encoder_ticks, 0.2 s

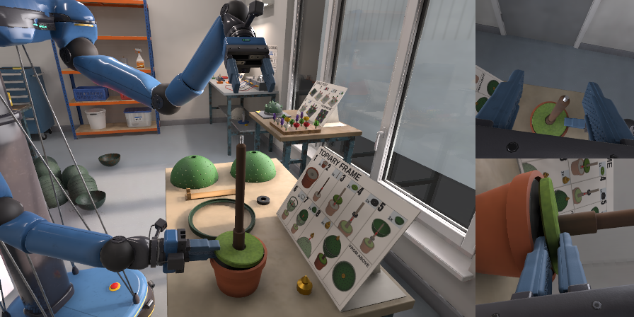R joints -4 7 81 78 -26 10, 664 -76 118, 86 49 -14, 12 7 99, 13. L joints -6 64 76 40 -101 148, 736 1 515, 39 -67 -63, -87 -50 0, 66. Torso joints 593. Base. Camera 871 -586 595, -26 89 -39, 96 28 1
2000,2123,2965,2935,1752,2157,13,1974,2780,2916,2500,896,3737,66,593,0,0,2048

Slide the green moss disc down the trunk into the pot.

2000,2124,2961,2941,1752,2151,27,1974,2780,2915,2500,897,3736,66,593,0,0,2048
